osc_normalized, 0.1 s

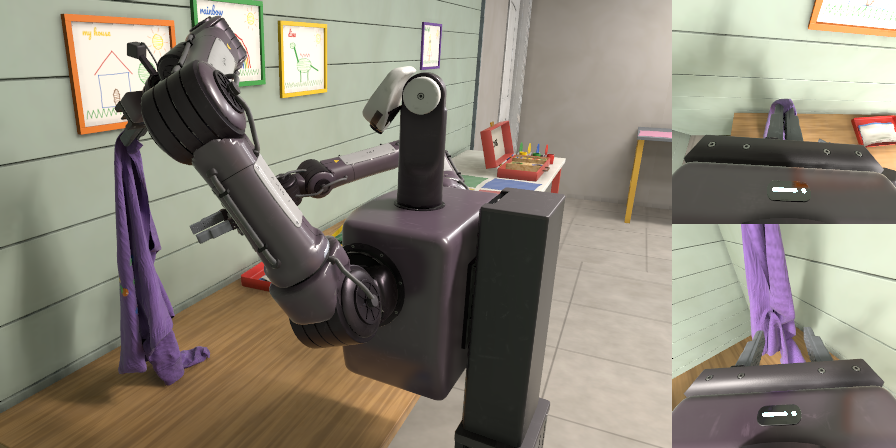R 558 -16 1111, 52 79 -33, 83 -55 0, 56. L 589 110 1327, 79 -4 -62, -3 -100 3, 3. Base. Camera -260 780 1486, 49 -82 -31, -86 -52 0

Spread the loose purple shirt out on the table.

[0.038, 0.005, -0.002, 0.004, -0.003, 0.078, -0.02, 0.000, 0.000, 0.000, 0.000, 0.000, 0.000, 1.00, 0.000, 0.000, 0.000]
